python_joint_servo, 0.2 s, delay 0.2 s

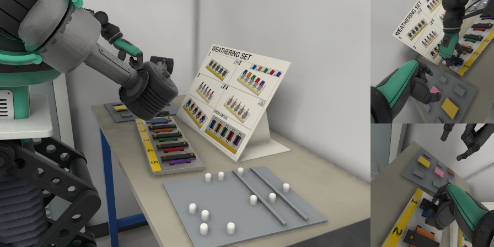R joints 55 -9 -73 67 52 -56 -13, 403 255 37, 0 0 -100, 17 98 0, 10, tips 18 27 107, 18 61 108, 7 44 67, -10 42 59, -21 41 54. L joints 89 109 -97 124 98 -42 -22, 371 386 155, 0 0 -100, -86 50 0, 35, tips 15 -12 124, 15 -81 126, 7 -43 74, -10 -40 66, -21 -39 60. Torso joints 260. Base. Camera 65 -768 413, 39 85 -35, 91 -41 0
right.servo_j([0.967, -0.152, -1.276, 1.177, 0.912, -0.986, -0.235])
right.gripper.move(0.010)
right.move_thumb(0.018, 0.027, 0.107)
right.move_index(0.018, 0.061, 0.108)
right.move_middle(0.007, 0.044, 0.067)
right.move_ring(-0.010, 0.042, 0.059)
right.move_little(-0.021, 0.041, 0.054)
left.servo_j([1.554, 1.909, -1.690, 2.165, 1.707, -0.735, -0.389])
left.gripper.move(0.035)
left.move_thumb(0.015, -0.012, 0.124)
left.move_index(0.015, -0.081, 0.126)
left.move_middle(0.007, -0.043, 0.074)
left.move_ring(-0.010, -0.040, 0.066)
left.move_little(-0.021, -0.039, 0.060)
torso.move(0.260)
base.move(0.000, 0.000, 0.000)

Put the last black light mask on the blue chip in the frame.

right.servo_j([1.016, -0.146, -1.336, 1.140, 0.982, -0.934, -0.234])
right.gripper.move(0.008)
right.move_thumb(0.017, 0.028, 0.106)
right.move_index(0.019, 0.058, 0.107)
left.move_ring(-0.010, -0.040, 0.065)
